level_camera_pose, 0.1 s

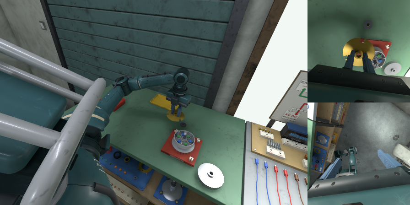R 207 311 -127, 0 100 0, 17 0 -98, 110. L 136 482 588, 0 100 0, 81 0 -58, 24. Base. Camera 633, 3 58 81, 100 -4 0
R552578218500600500517500402110 L534620397500600500581500442024 B500500500

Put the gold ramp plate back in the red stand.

L536620393500600500571500429000
